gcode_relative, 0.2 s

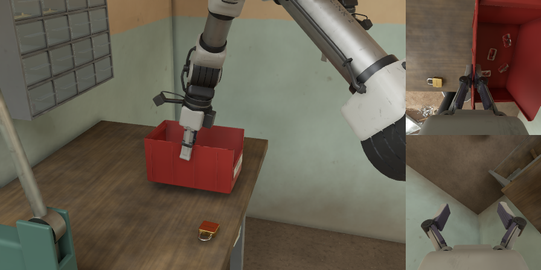R 680 -248 278, 0 0 -100, 0 100 0, 96. L 590 332 123, 17 14 -98, 71 -71 2, 3. Camera -210 714 556, 81 -43 -40, -47 -88 0

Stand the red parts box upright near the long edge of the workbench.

T1 G91 G1 X0.2 Y0.4 Z0.0
T2 G91 G1 X0.5 Y0.1 Z-14.6 A0.0 B0.0 C0.0 S0.2
